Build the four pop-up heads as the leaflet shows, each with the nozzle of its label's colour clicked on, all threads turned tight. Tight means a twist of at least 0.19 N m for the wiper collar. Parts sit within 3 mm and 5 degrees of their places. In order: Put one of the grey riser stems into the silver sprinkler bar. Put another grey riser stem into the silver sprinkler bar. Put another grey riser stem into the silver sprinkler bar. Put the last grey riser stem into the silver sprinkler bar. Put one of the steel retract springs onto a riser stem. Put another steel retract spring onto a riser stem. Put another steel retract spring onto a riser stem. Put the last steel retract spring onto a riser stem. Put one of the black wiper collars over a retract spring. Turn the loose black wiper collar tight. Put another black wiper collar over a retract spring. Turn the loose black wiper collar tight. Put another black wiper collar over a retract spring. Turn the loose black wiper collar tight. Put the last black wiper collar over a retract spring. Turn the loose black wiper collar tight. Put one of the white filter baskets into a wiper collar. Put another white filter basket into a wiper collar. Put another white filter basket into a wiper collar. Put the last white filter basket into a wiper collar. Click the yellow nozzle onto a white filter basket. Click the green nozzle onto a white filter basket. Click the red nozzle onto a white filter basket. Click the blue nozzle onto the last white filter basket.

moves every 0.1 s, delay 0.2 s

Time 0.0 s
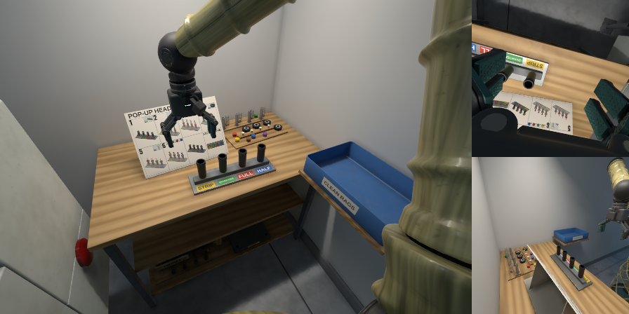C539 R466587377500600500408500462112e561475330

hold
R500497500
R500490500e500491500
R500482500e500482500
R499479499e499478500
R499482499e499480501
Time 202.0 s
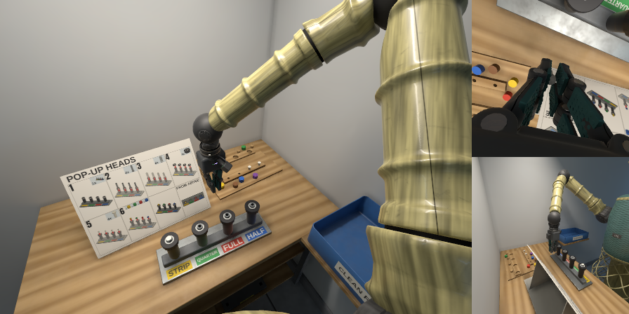C539 R477635375500600501415501447010e567501355

R480491455499495501500e482488492
R485497464499496500500e481492495
R489504476e483497498
R493509488499499500500
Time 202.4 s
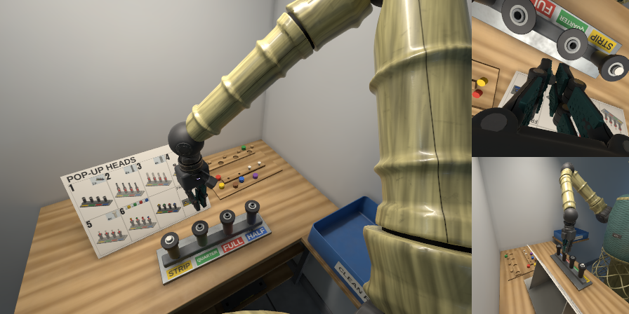C539 R468629352500600501420501439010e558493350

R497509496499499501500
R500505499
hold
hold
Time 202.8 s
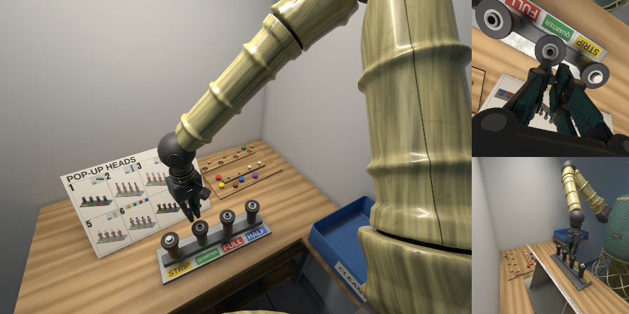C539 R465632346500600500422500437010e552492350

hold
R504500497
R510500493
R512501491
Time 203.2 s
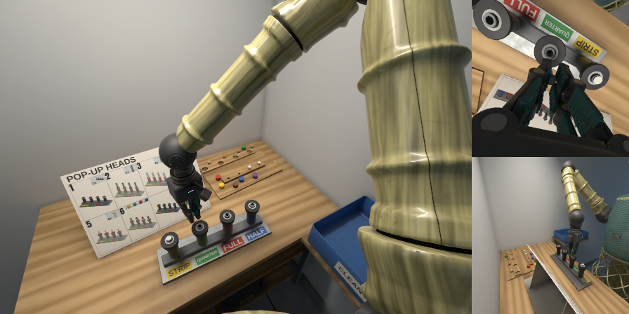C539 R465632346500600500422500437010e552492350

R511501492
R507502496
R503504498
R501506499
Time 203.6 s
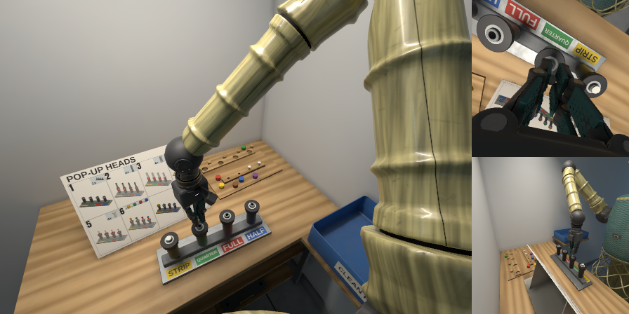C539 R468633343499600500422499437010e554491348

R500507499e495503504
R499511499e492505506
R500514500e489505505
R500512500e491504503
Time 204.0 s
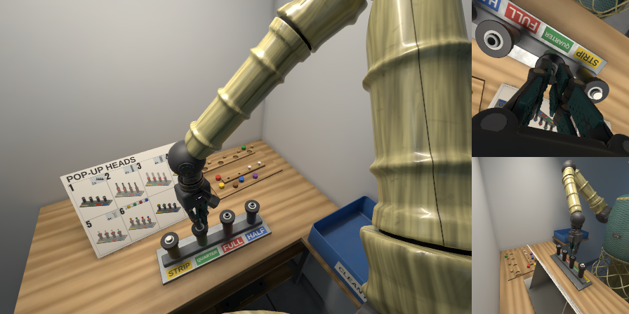C539 R470635342500600500422500437010e553491349

R500506500e495502502
Re498501501
R500500500
hold
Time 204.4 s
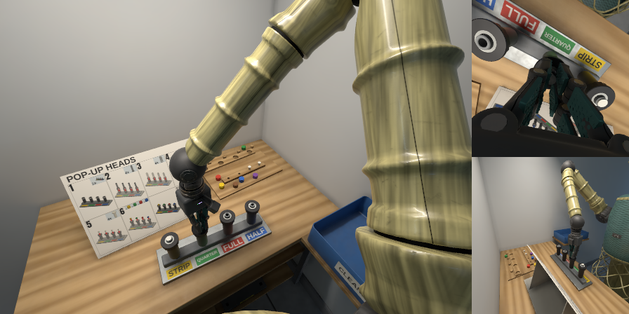C539 R470640342500600500422500437010e550493350

hold
R500500499500500500516
hold
hold
hold
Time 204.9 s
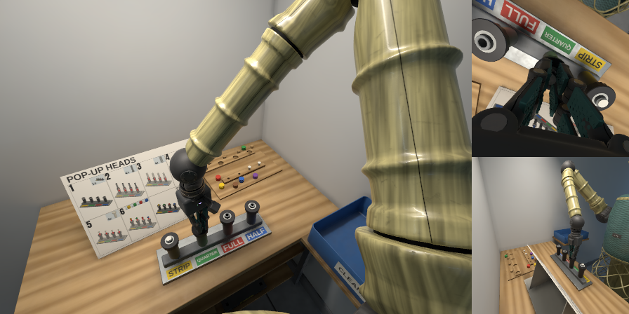C539 R470640342500600500422500437010e550493351

R499497500
R499487500
R501477503e519494493
R508471517500502500500e534496493
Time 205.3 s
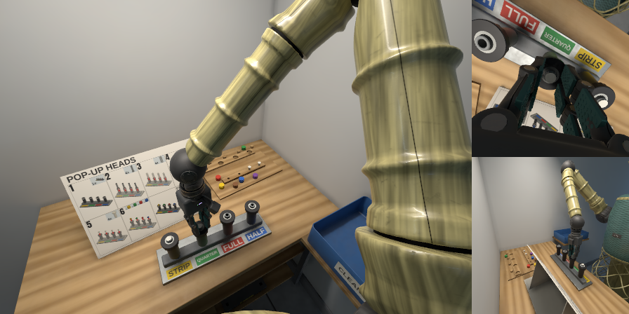C539 R470640342500600500422500437026e550493350

R515472533500504500508e543502496
R522489548500505500500e539511504
R526509557500506499500e530519511
R527519560500507499500e524523514
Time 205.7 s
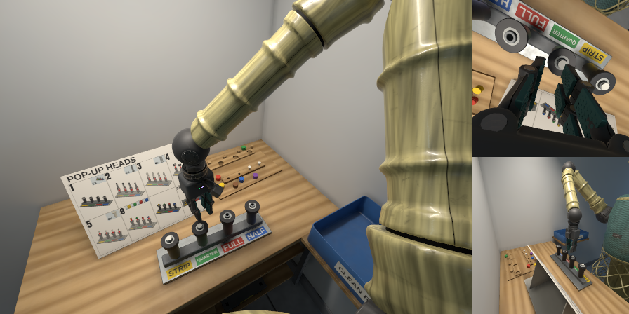C539 R472630347500600500421500439026e563491348

R527520561501507500500e522523514
R529518561501508500500e519522513
R529519560501508499500e516523513
R528520561501508499500e513524513
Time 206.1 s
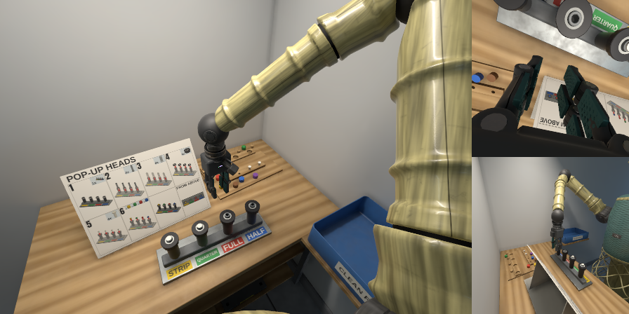C539 R484634374499600499415499448034e576501353

R527520561501508499500e511525514
R527519561501508499500e509525514
R528519561501507500500
R528519561501507500500
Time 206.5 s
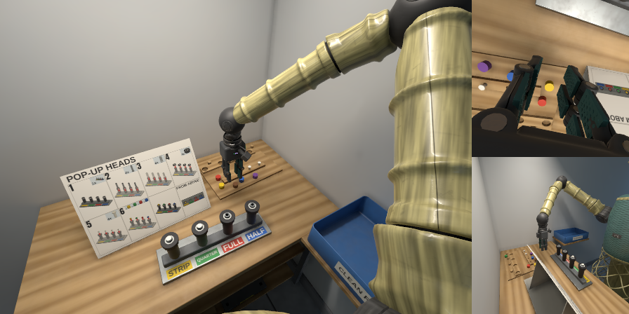C539 R496642401500600499409499458034e583512359

R528520560501507499500e501527514
R525522555502506499500e499529515
R521524547502504500500
R513524529501502500500
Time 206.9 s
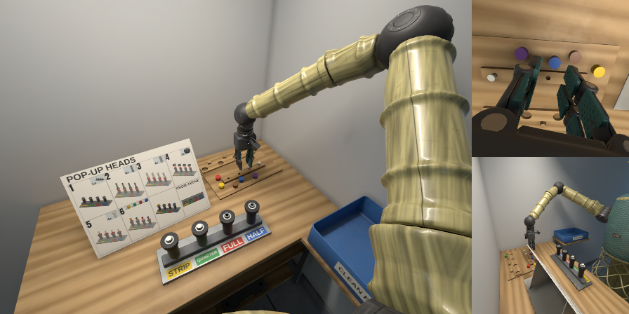C539 R508649427500600499405499468034e585523365

R505522511
R500513501501501499500
R499504500
R499500499501500500500
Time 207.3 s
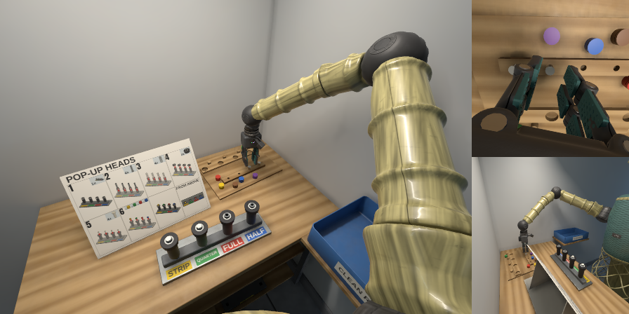C539 R514659440500600499404499472034e583533370

hold
R500501500
R499505500
R499510500
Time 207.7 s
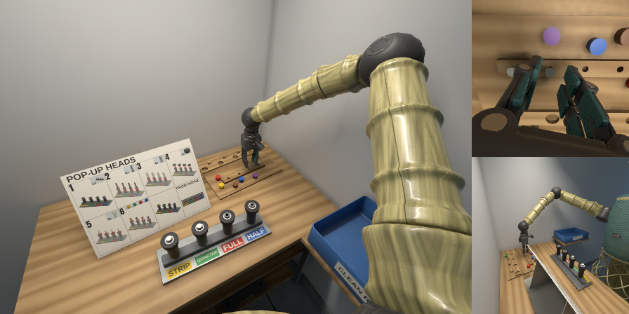C539 R514660440500600500404500473034e583533370

R499513499
R500512499
R500507500e501506502
R499503500500500500466
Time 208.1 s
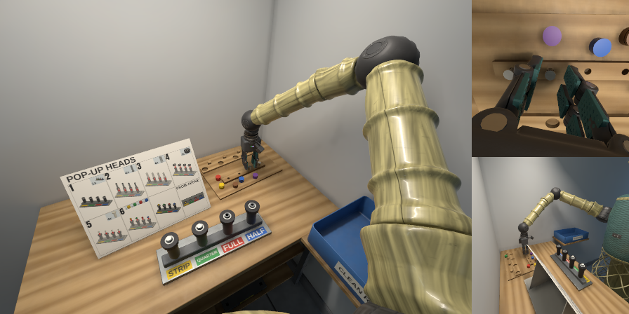C539 R514664441500600500404500473034e581535372

hold
hold
R500500499
R500498499
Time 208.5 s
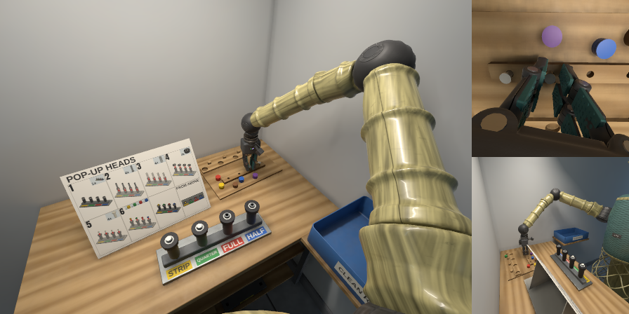C539 R514667441500600500404500473020e581537372

R500489500
R499477499
R496463491500498500500e510480489
R493454480500496500500e513473484
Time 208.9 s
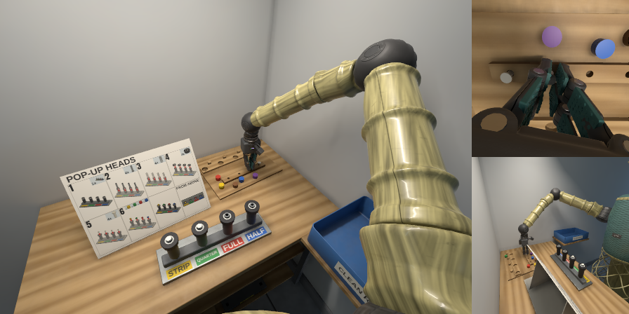C539 R514665440500600500404500473010e582536371

R487461464500495500500e511469482
R482472449500494500500e507471483
R479481442499492499500e504473484
R479483441499492500500e502476485
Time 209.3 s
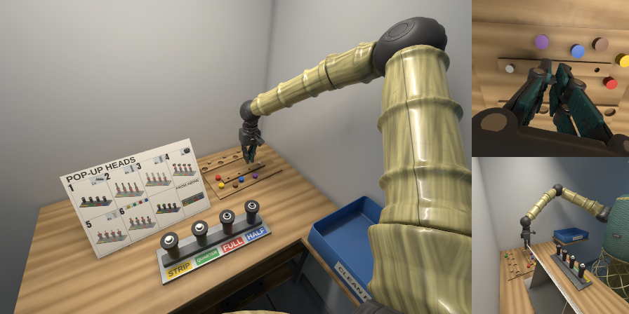C539 R511649432499600501405500468010e586525365

R479484440499492500500e500477486
R479484440499491500500e498478486
R478484440499491500500e496478487
R478484440499491500500e494479487
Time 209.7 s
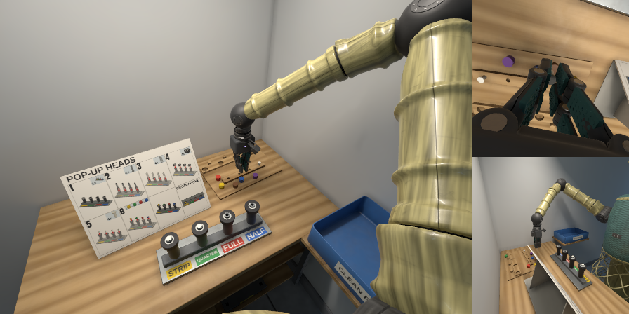C539 R503641407500600501410500457010e587513358

R478483440499492500500e492479487
R479484441498493500500e490480488
R481486446498493500500e489482489
R483489453499494500500e488485491
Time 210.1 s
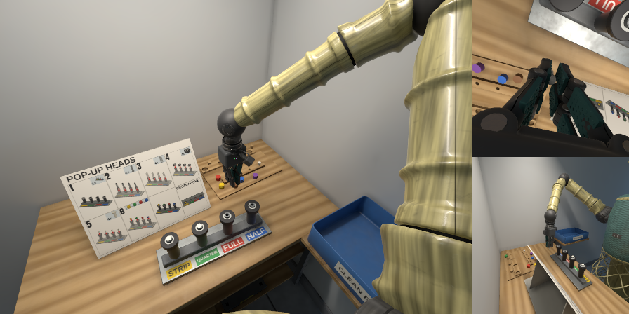C539 R494634381500600501416501446010e584503352

R486494462499496500500e488489495
R489500470499497500500e488493499
R493507482e490499502
R497510493e493502504
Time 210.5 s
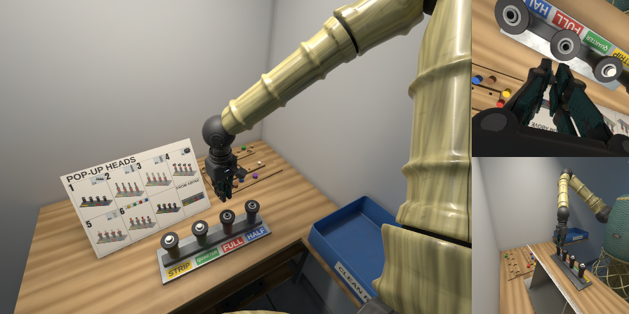C539 R488629363500600501421501439010e579495348

R499507499e497503504
R500503500e499501502
hold
hold
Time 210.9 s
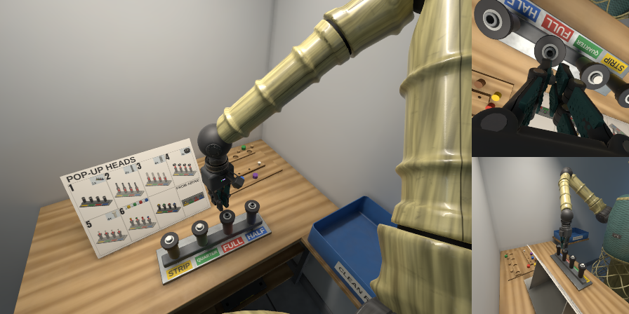C539 R486632356500600500422500438010e575496349

R505500496
R510500493
R511500492
R510501492
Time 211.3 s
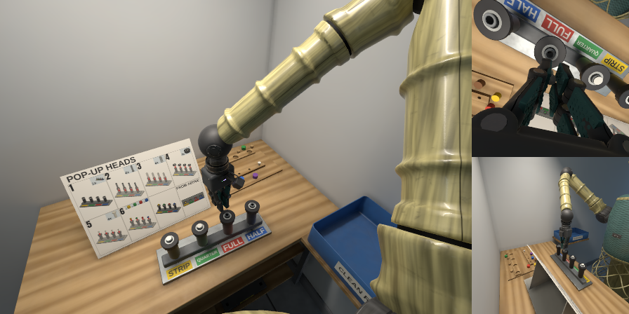C539 R487633356500600500422500438010e576495349

R507502495
R503503498
R500505499
R500507499
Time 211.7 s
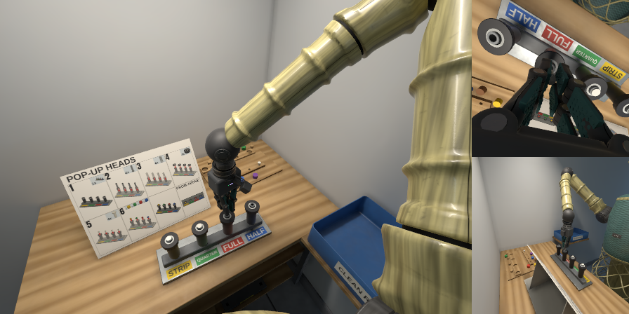C539 R491633353500600500422500438010e579494347

R500511500
R500514500e494507508
R500512500e496506507
R500506500e497503503
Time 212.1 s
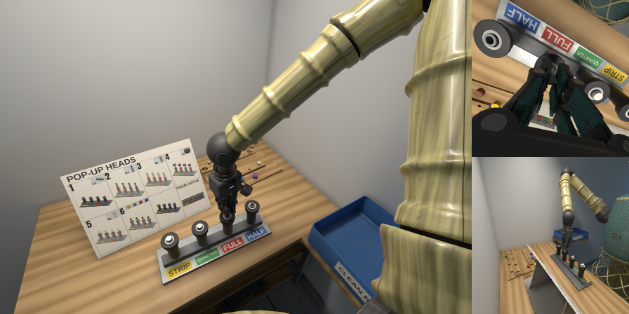C539 R491636353500600500422500438010e577495348

R499502499e499500501
Re500500501
R500500500
hold
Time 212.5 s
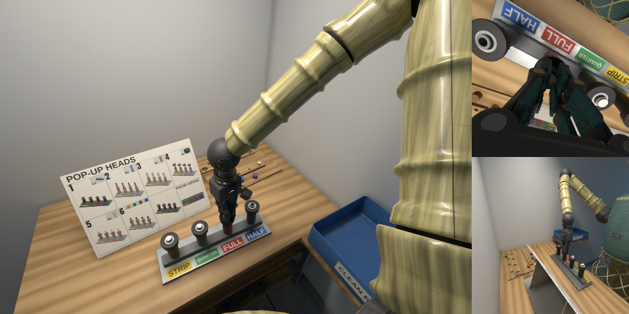C539 R491640353500600500422500438010e575497350

hold
hold
Re492492495
Re478480488
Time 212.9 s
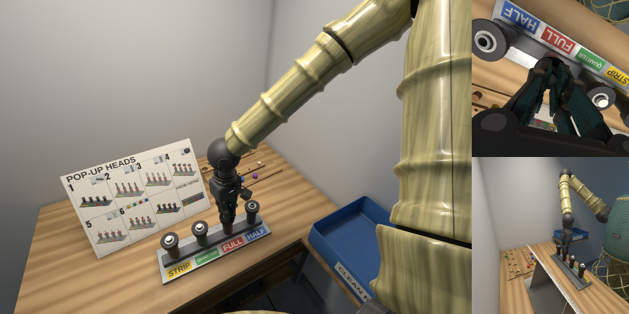C539 R491640353500600500422500438010e575497350

Re469473483
Re466473481
Re466475480
Re467478480
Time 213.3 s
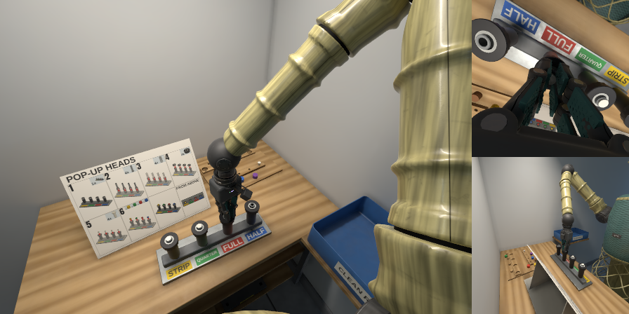C539 R491640352500600500422500438010e567490346

R500499500e468481481
Re469483482
Re470485483
Re472488484
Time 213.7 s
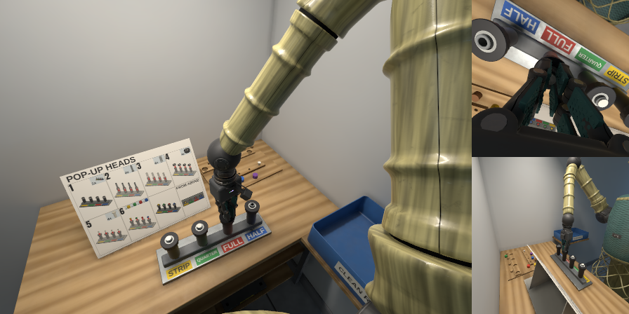C539 R491640352500600500422500438010e553481338

R500500501e473490485
R500499501e475491485
Re477492486
Re481494489
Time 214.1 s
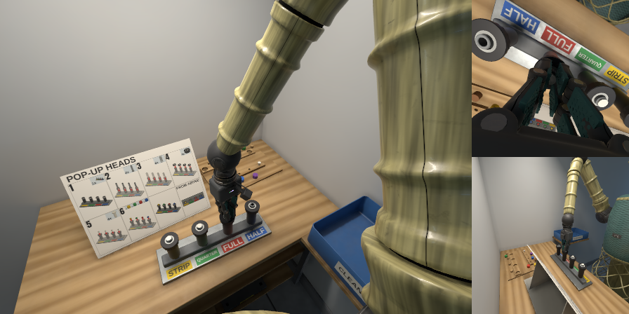C539 R491640352500600500422500438010e541475331

hold
hold
hold
R500500500500500500516
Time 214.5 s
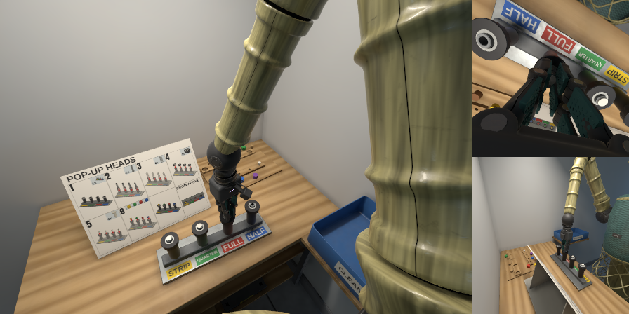C539 R491640353500600500422500438010e533473326

hold
hold
hold
R500497500
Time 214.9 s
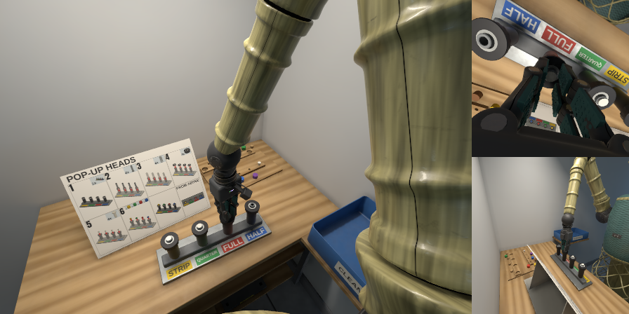C539 R491640353500600500422500438018e533473326

R500487499
R501477503
R506470516500502501500
R512472532500504501508
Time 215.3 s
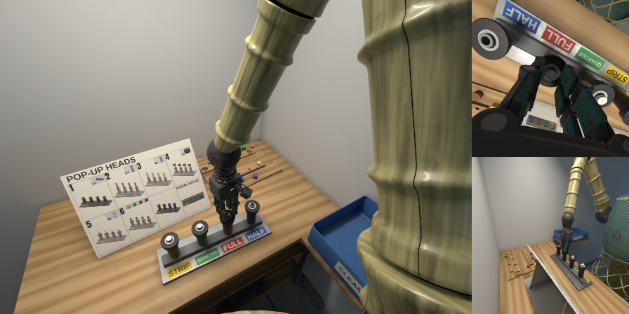C539 R491639353500600500422500438026e535472325

R518491547500505500500
R522510557500506499500
R522519560500507499500
R522520560501507500500
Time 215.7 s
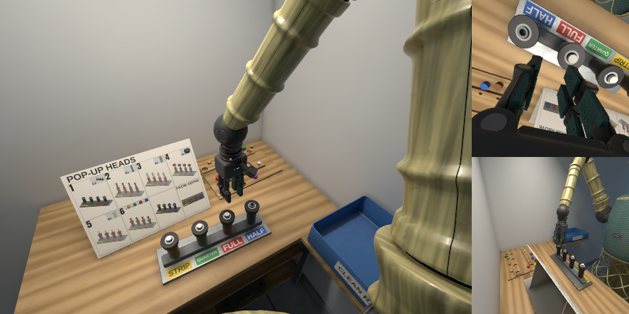C539 R494627362499600500420499441034e549471325

R524519559501508500500
R524519560501508499500e512529532
R522520561501508499500e512531532
R523520560501508500500e509531530
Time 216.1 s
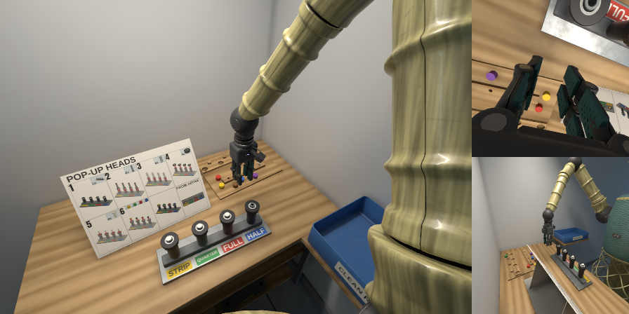C539 R505636391499600499413499451034e555482339

R523519559501508500500e507532529
R522519559501507499500e507534528
R522520560501507499500
R522521559501506500500
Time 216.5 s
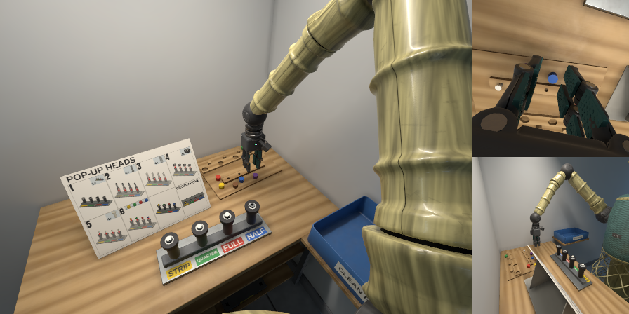C539 R515644417500600499408499461034e561496352

R520522553501505500500
R516524543502504500500
R509524525502503500500
R502521509
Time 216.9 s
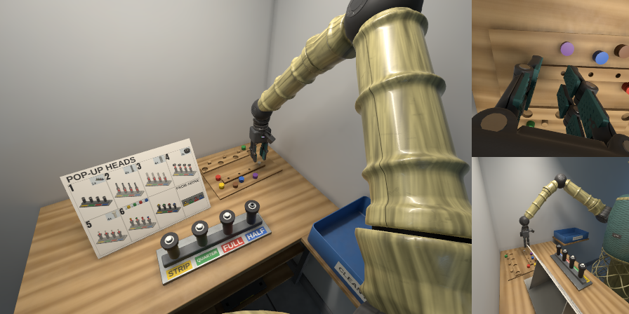C539 R524652442500600498405499470034e563513364

R499511501
hold
hold
R499500499
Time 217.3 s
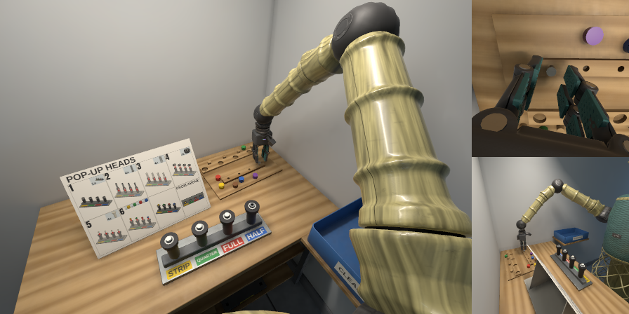C539 R527661448500600500404499472034e563521369

hold
hold
R499503499
R499508499
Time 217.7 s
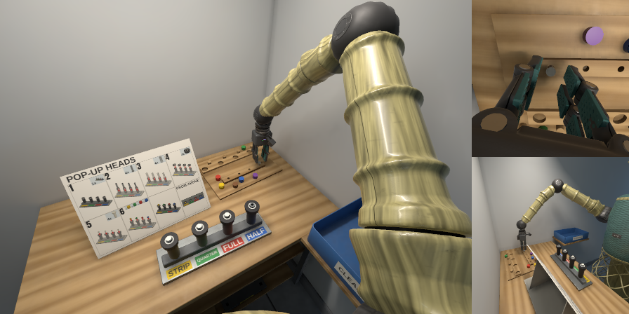C539 R527661448500600500404500472034e562520369

R499512499
R499513499
R500510499
R500505500500500500466
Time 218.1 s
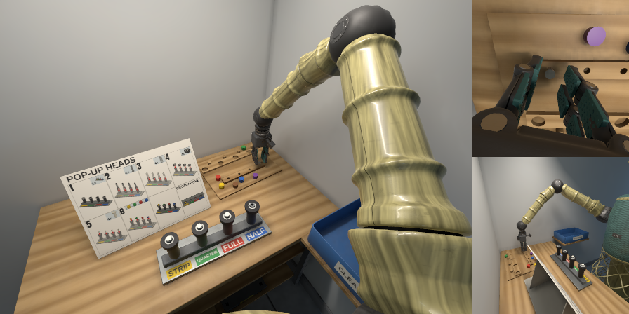C539 R527663448500600500404500472034e562522370

hold
hold
hold
hold
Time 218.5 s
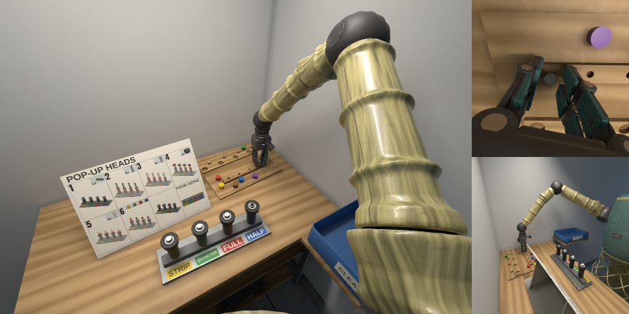C539 R527667448500600500404500472022e561524371

R500492499
R500480499
R498465492500499499500e506476487
R494454480500497499500
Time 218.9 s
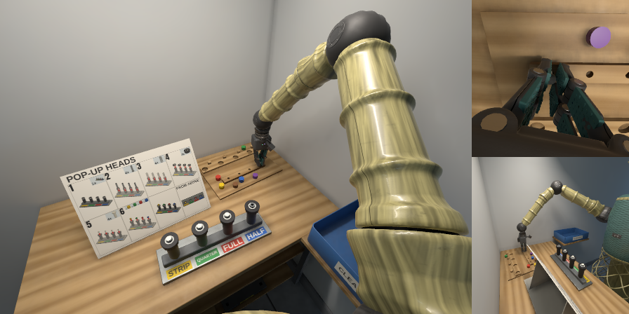C539 R527666448500600500404500472010e561523370

R490455464500494500500
R486467447499492500500
R484478438499491500500
R483481435499491500500
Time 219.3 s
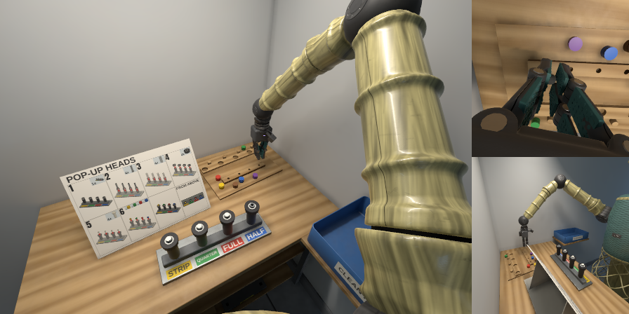C539 R525649440500600501405500468010e564509362

R483482434499491500500e500465469
R483482434499490500500e500468469
R483482434499490500500e497469469
R483482435498491500500e496470468
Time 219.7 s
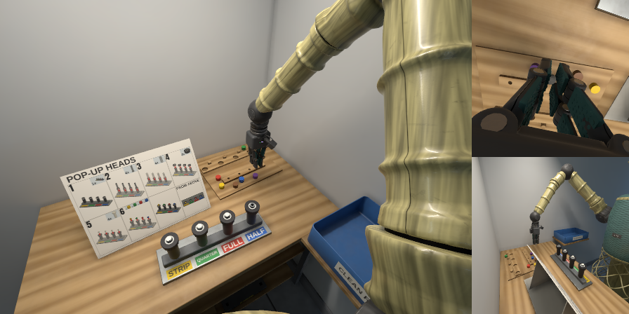C539 R518640413500600501410500456010e564492348

R483482438498491500500e495473468
R485484442499492500500e496477470
R487489451499494500500
R490495460499496500500
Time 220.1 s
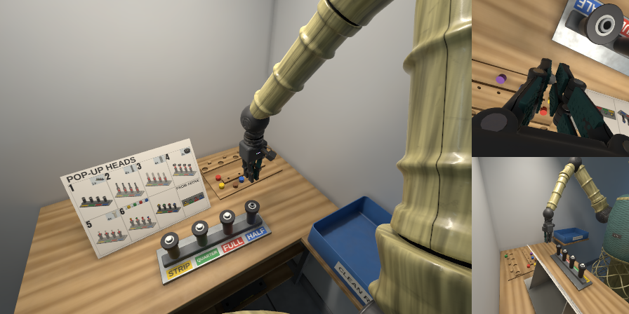C539 R511632385500600501418500443010e561478334

R493503474499498500500
R496509487499498500500
R498509496
R499505500
